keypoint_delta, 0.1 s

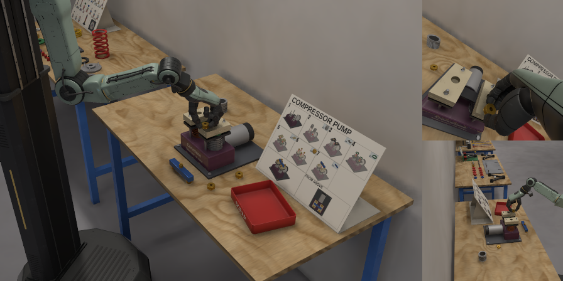R -27 914 1549, 0 100 -1, 92 0 40, 19, tips 19 37 148, 30 76 149, 8 74 148, -13 52 68. Base. Camera 1103, 0 54 84, 100 1 0

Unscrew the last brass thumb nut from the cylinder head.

R500500499517500502482500503t502515495i499492498m500495498r500500500 B500500500
